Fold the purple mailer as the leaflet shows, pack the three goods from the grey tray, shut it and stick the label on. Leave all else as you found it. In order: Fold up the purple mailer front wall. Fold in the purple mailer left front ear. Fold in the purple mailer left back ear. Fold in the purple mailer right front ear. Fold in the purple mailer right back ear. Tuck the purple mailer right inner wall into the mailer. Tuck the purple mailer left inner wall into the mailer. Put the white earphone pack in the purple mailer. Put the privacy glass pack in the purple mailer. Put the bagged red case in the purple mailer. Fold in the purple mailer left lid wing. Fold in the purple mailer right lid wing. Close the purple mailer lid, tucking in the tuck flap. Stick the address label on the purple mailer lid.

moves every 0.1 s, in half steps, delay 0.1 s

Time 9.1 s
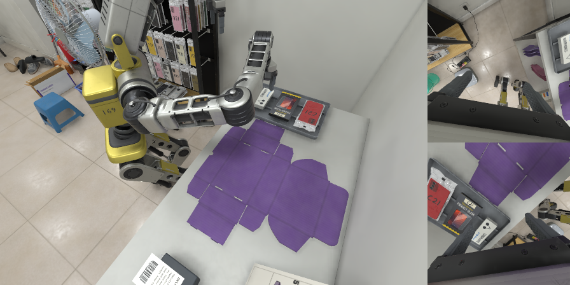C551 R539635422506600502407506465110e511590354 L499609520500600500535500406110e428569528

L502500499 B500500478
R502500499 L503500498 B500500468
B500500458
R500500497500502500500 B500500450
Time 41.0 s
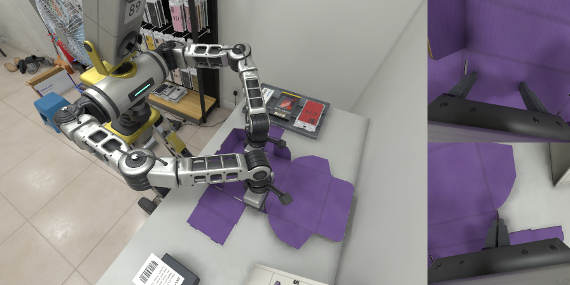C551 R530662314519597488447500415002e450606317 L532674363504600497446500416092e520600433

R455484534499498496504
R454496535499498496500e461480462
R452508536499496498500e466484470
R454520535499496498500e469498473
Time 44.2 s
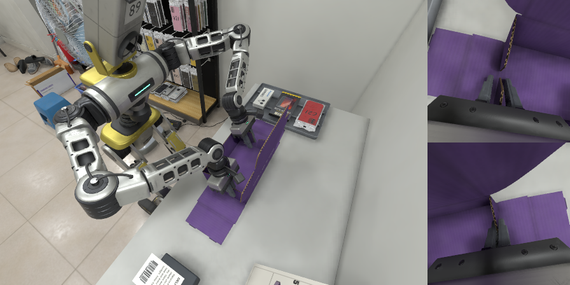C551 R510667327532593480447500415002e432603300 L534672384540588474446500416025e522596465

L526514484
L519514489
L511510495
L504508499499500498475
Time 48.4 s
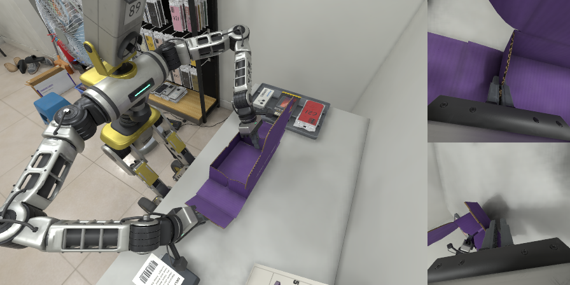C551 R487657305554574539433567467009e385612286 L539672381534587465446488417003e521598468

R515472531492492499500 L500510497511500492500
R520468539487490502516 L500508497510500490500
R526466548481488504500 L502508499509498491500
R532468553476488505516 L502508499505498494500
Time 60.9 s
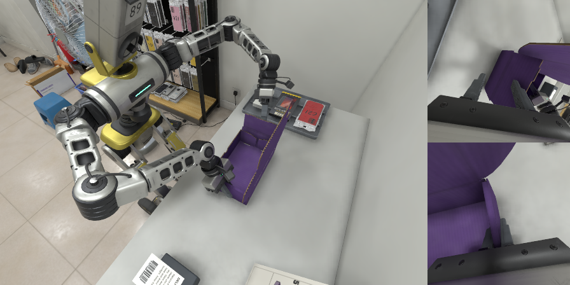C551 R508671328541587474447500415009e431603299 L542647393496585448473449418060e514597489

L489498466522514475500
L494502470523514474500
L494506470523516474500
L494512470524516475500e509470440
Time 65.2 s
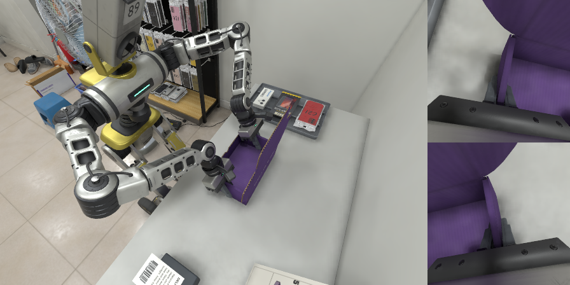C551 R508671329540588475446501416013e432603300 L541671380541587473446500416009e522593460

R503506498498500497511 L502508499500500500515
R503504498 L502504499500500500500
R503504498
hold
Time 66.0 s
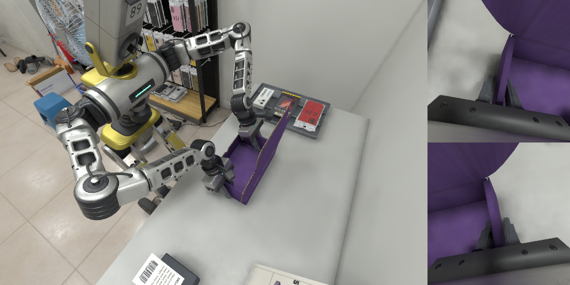C551 R507670330540588475446501416024e431602299 L540670381540588474446500416024e521592461

R468430517 L469424522
R466422511 L476418529500498500500e480458541
R465420503501504502503 L489420537500492503511e477462548
R454434486507516503500 L502448558499478508500
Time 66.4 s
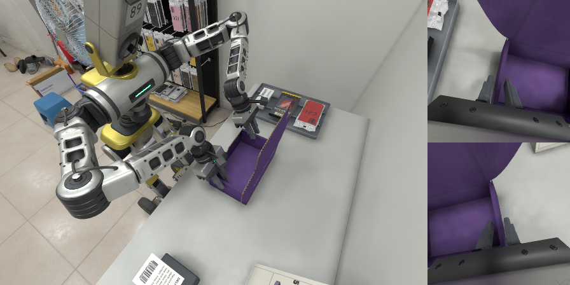C551 R501656333541587474446501416024e427595298 L534655386541587474446500416024e518585469

R440454471513530505505 L511478578498464514523
R427466463519542509500 L517496593497452517500
R416470461522548511505 L518502602497446520535
R412472459524550510500 L519504604497446520500
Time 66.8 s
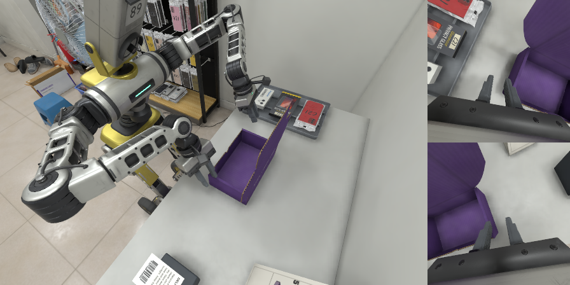C551 R488644328533591475430506429031e416590293 L536647401538590482469494405024e514584482

R412474459524550510504 L520504601497446520518e468524566
R413472461524550510500 L523506594497444520500
R412472462524550510504e413500488 L524506586497444520503
R412472459524550510500 L528508578497446520500
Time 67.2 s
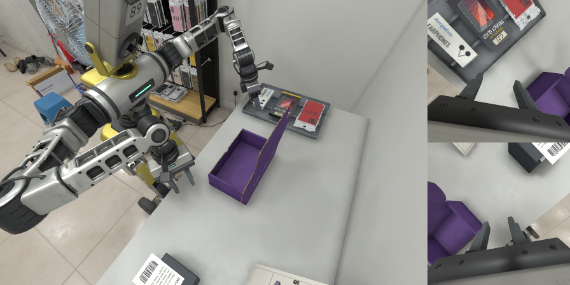C551 R467637319517597484407511464044e394590288 L541648425528596494516489402069e506592499

R412474459524550510504 L531508571497446520500e487528524
R412474459524550510500 L533508565497444520500
R415472462524548510500 L535510561498446518500
R427476466521542509500 L532510553497452517500
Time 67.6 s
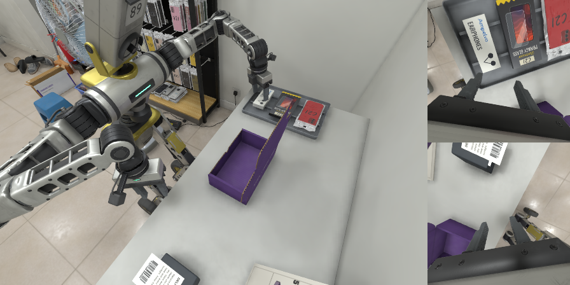C551 R450632311509600495400509497048e380593288 L547650439516599499551491414069e504596503

R444482473517534507500 L527512545498458514500
R468492486 L526518540498462511500
R489498495502506503503 L524524537498466511500
L518536526499474508500
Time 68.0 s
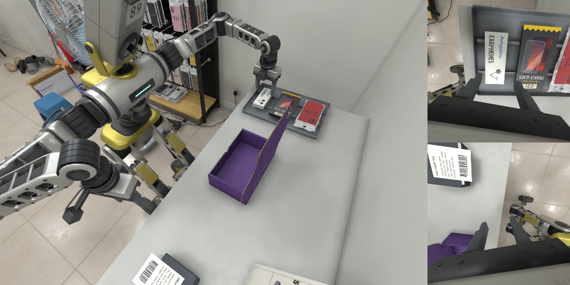C551 R438628306504600506402503522048e369597290 L554653450504600501579497438069e504598503

L512542516499484506500
L505528507
L501510502500498500500
hold
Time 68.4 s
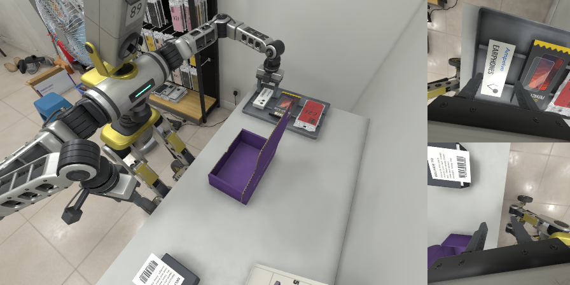C551 R438627306503600506403502522051e369597290 L556659453500600500585500447069e504599503

hold
hold
L500498500
R498498501 L497496500
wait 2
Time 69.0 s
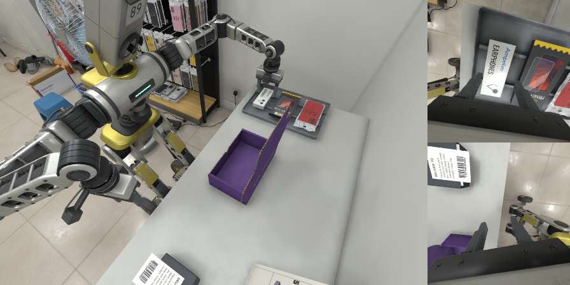C551 R438627306503600506402502522051e369597290 L556659453500600500585500447069e504599503

hold
L497522507
L495544513
L496554512
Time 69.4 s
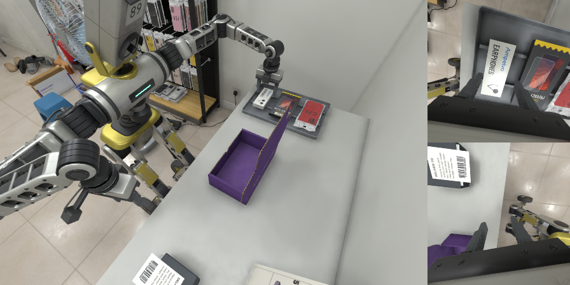C551 R438627306504600506403502522051e369596290 L556661454500600500585500447069e504600504

L499548506
R499500498 L500528500
L500510500500500500497
hold
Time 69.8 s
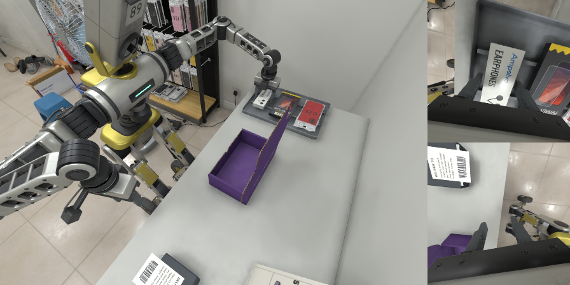C551 R438627306503600506403502522051e369597290 L555670455500600500585500447069e504602504

L500500500500500500497
hold
L500498500500500500497
hold
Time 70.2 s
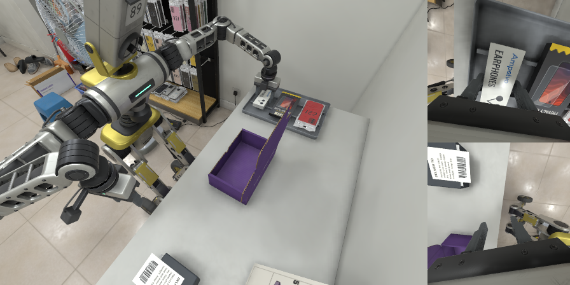C551 R437627306503600506403502522051e369597290 L555670455500600500585500447063e504602504

L500500500500500500497
hold
L500500500500500500497
hold
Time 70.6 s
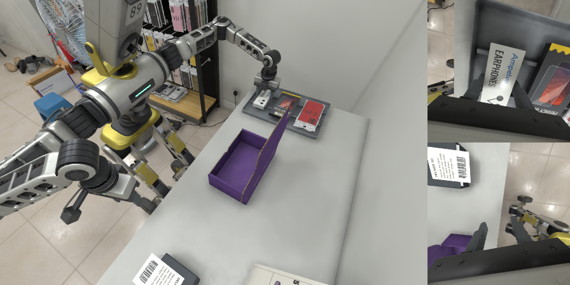C551 R437627306503600506403502522051e369597290 L555670455500600500585500447055e504602504

L500500500500500500497
hold
L500496500
L500480500
L499458498
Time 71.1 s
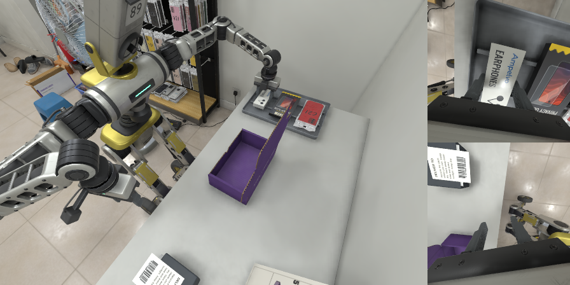C551 R437627306503600506403502522051e369597290 L555670455500600501585500447055e504602504

L497434492
L495424482
L481436449500496500500
L464456415500494500500
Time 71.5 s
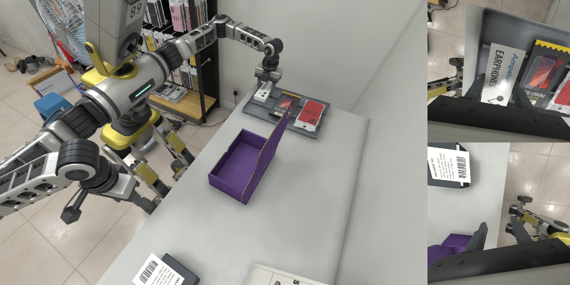C551 R437627306503600506403502522051e369597290 L553654450500600500586500448055e504599503

L457474394500492500500
L453486389500490500500e536468443
L454490386500490500500e536464433
L453490384498492501500e535464424
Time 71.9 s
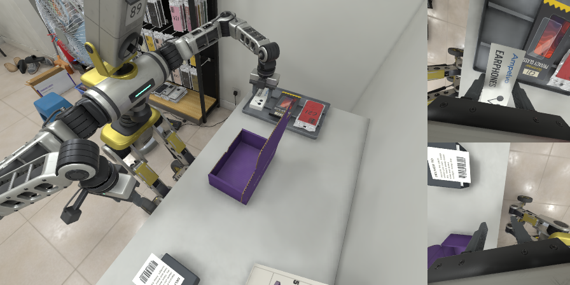C551 R438627306503600506403502522051e369597290 L545651430500600501588500453055e510594495

L453490384498492501500
L453490384498490501500
L453490384500490500500
L455490387500492500500
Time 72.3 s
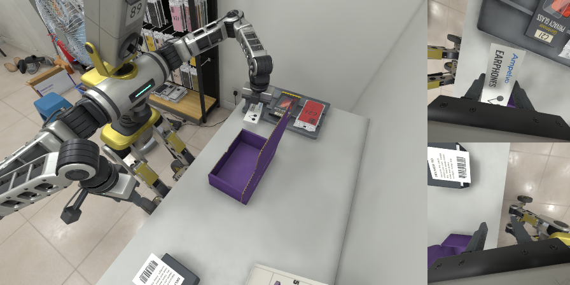C551 R437627306503600506403502522051e369597290 L534648404500600501591500460055e517587477

L460492406498494501500e509480415
L471494428497494500500
L484496460
hold
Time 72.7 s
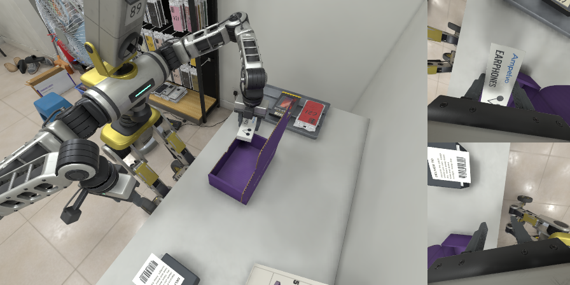C551 R437627306503600506403502522051e369596290 L526647385500600500593500464055e519583457

hold
L501498502
hold
hold
B500500495
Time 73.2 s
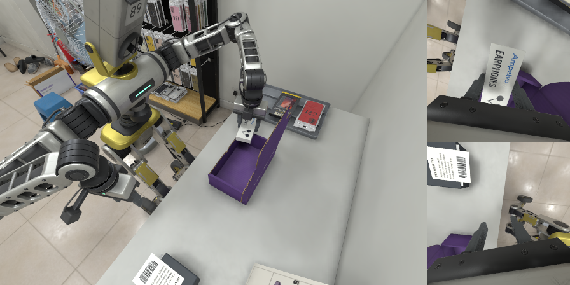C551 R437627306503600506403502522051e369596290 L526647385500600500593500464055e519583457

B500500481
L499500498 B500500463
B500500450
R497500500 B500500445
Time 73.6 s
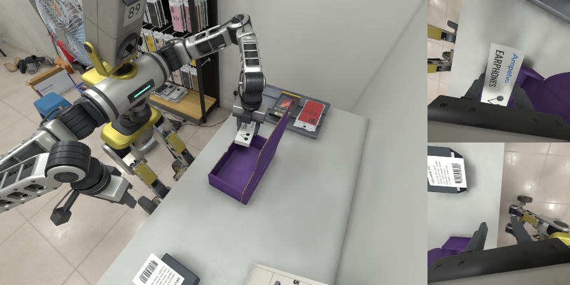C551 R429627304504600506404502529051e357596294 L524647377500600500590500457055e523583446

L500500497 B500500448
B500500461
L501500502 B500500480
R503500500
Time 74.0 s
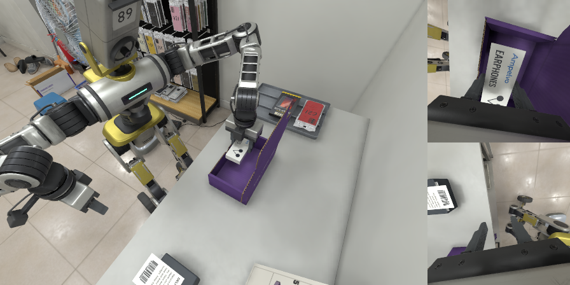C551 R414627302505600505409502542051e344597300 L518647361500600500584500446055e525583433

L502500503
hold
R500500500
hold
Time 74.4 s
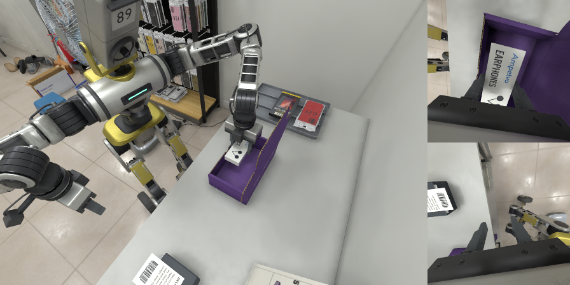C551 R414627302505600505409502542051e343596301 L517647361500600500584500445055e526583432

hold
L510508490
L518520480
L520542476
L518558480
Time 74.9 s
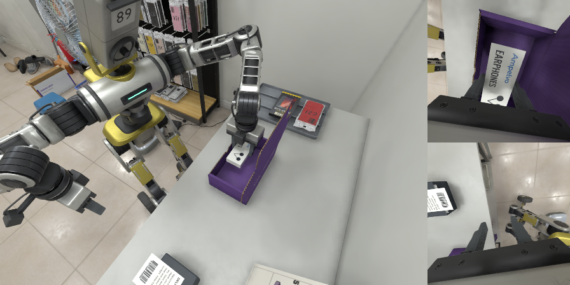C551 R414627302505600505409502542051e343596301 L519649359500600500584500445055e526584430

L511572488
L505580497500498500500
L500574500
L500560500
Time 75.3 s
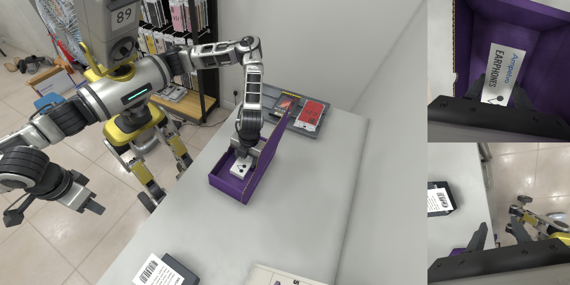C551 R414627302505600505409502542051e343596301 L522666356500600500584500446055e527594426

L500540500
L500522500
L500508500
L500502500500500500514
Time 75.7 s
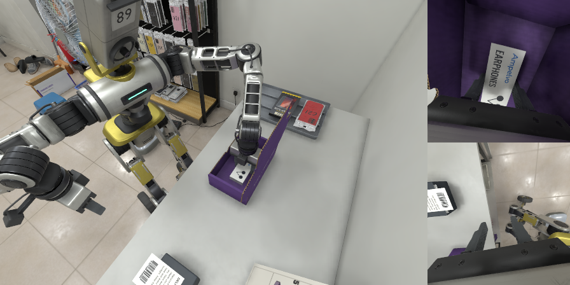C551 R414627302505600505409502542051e343596301 L522673356500600500584500446055e527596425

hold
hold
hold
L498496501
L498476501e498482504
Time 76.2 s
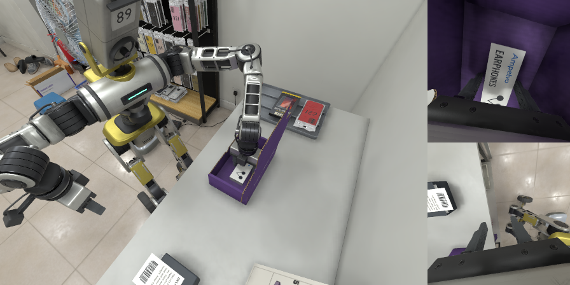C551 R414627302505600505409502542051e343596301 L522673356500600500584500446069e527596425

L498452501e497470510
L498428501
L498412504
L503410518
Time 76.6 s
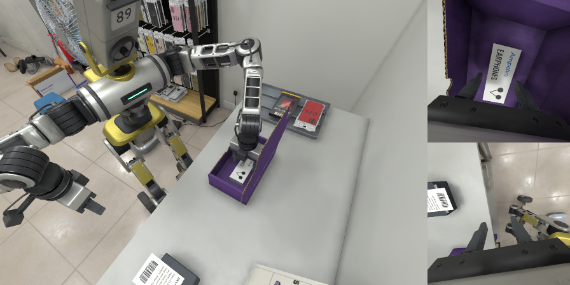C551 R414627302505600505409502542051e343596301 L522664356500600500584500446069e527591426

L512420538
L527450574
L542482605500500500506
L554500618e503512615
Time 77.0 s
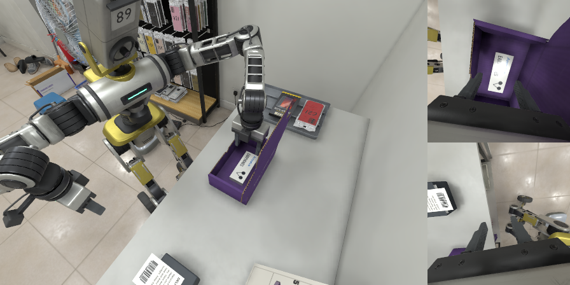C551 R414627302505600505409502542051e343596301 L526647368500600500584500446073e528586444

L557502616500500500513e494514612
L562500613
L567500612503500500512
L570502610
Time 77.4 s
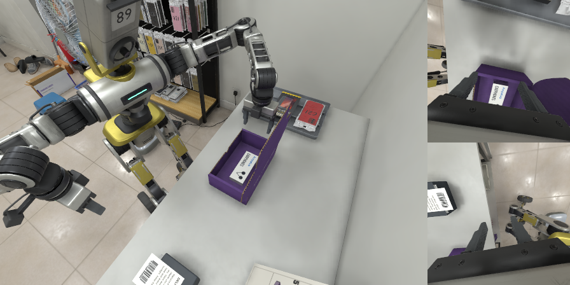C551 R414627302505600505409502542051e343596301 L537647390500600499584499446088e526589462

L572502609502498499508
L573502607
L578504604
L585510596
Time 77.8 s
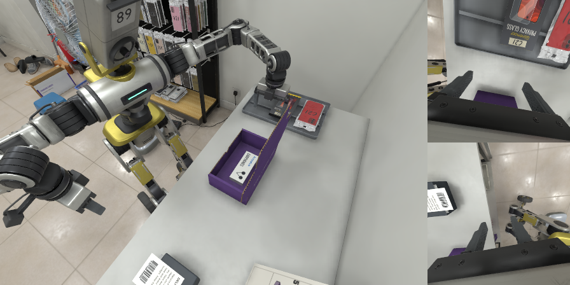C551 R414627302505600505409502542051e343596301 L552648414500600499584499446108e522597479

L589516591501498502500
L589524584e496504505
L582532574e502500496
L556540548e504502492
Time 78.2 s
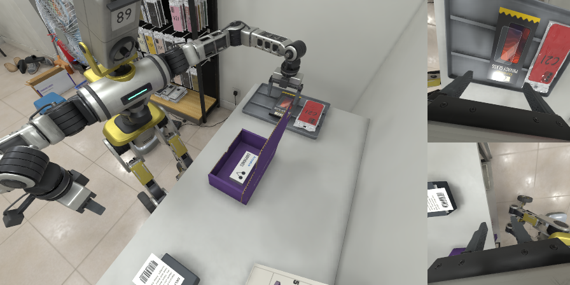C551 R414627302505600505409502542051e343596301 L571651434499600499585501447108e519601484

L528544522e502506496
L512528506e502502496
hold
hold
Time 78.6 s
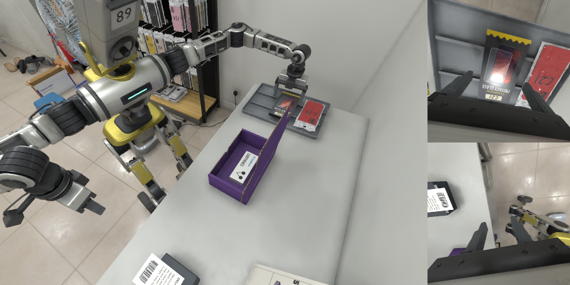C551 R414627302505600505409502542051e343596301 L578659441499600500585501447108e520601483

L500500497
hold
hold
L501522502
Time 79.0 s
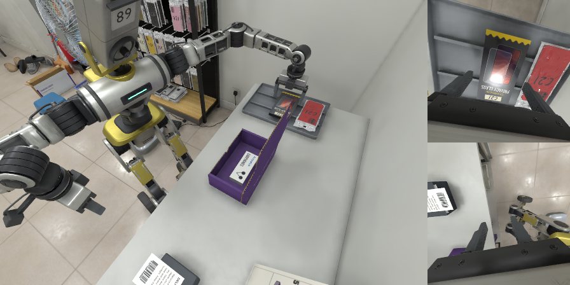C551 R414627302505600505409502542051e343596301 L579659440500600500585500447108e520601483

L503544500
L504554502
L504548502
L501530502
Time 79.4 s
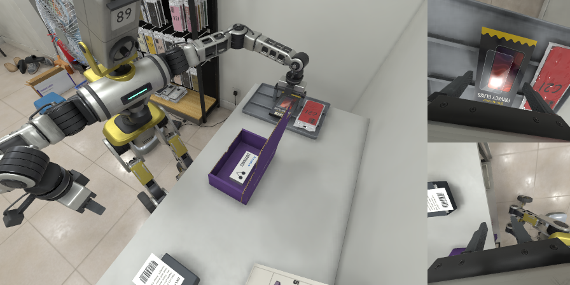C551 R414627302505600505409502542051e343596301 L579668441500600500585500447108e521602482

L500510500500500500497
hold
L500498500499500498497
hold
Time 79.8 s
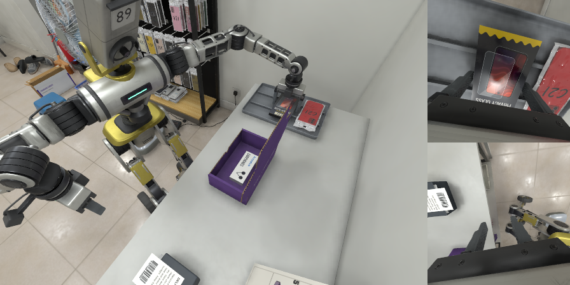C551 R414627302505600505409502542051e343596301 L579670441500600500585500447102e521603481

L501500502500500500497
L500500500
L500500500500500500497
hold
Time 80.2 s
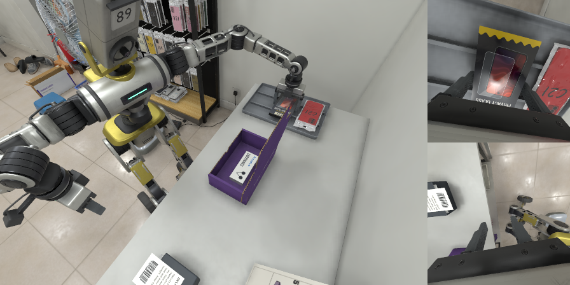C551 R414627302505600505409502542051e343596301 L579670441500600500585500447096e521603482

L500500500500500500497
hold
L500496500500500500497
L500476500
L499454498500500500497
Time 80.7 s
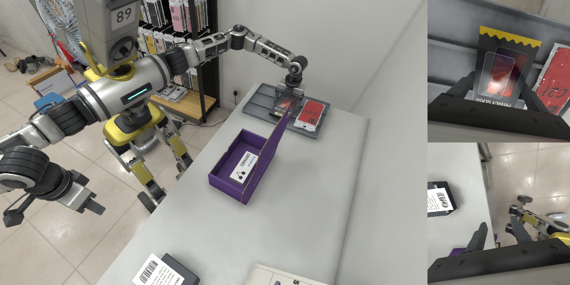C551 R414627302505600505409502542051e343596301 L579670441500600500585500447095e521603482

L488432489
L469420478
L439430455
L414450431
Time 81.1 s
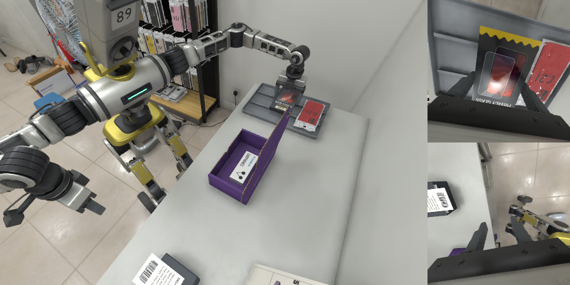C551 R414627302505600505409502542051e343596301 L576657438500600500585500447094e520601484

L407468414e501484494
L408478404501502502500
L416486395
L423494388
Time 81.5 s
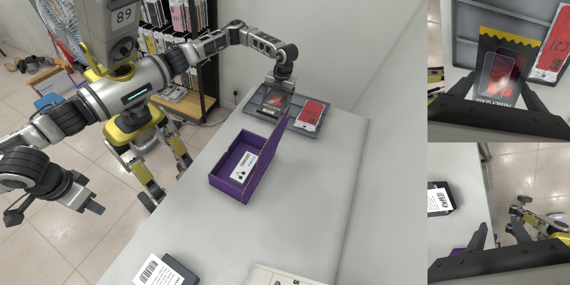C551 R414627302505600505409502542051e343597301 L557648421501600500584499446094e520598483

L427500383
L429502382e526464416
L433502384498502501500e520460407
L436504386
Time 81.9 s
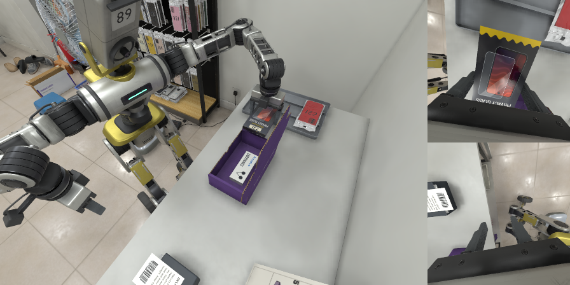C551 R414627302505600505409502542051e343596301 L541647397500600501584500446094e526591467

L444506393
L453508399
L459508404
L463510409
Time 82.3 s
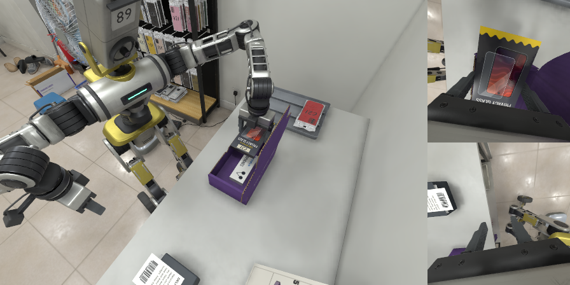C551 R414627302505600505409502542051e343596301 L529648374500600501584500445094e528586446

L469508421
L476506441e488496442
L487502468e491494470
hold
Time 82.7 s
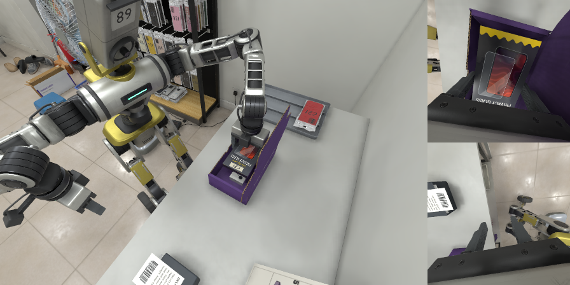C551 R414627302505600505409502542051e343596301 L522650358500600501584501446094e526586429

hold
hold
L500518500
L500540500
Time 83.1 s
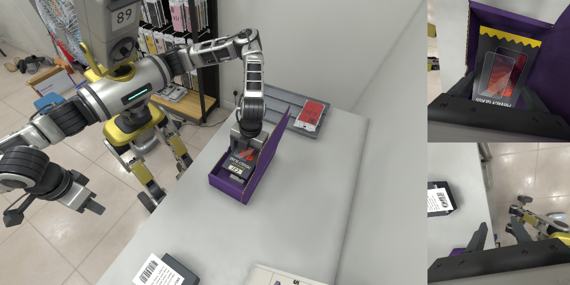C551 R414627302505600505409502542051e343597301 L522650356500600500584500445094e525585428

L500558500
L500564500
L500558500
L500544500
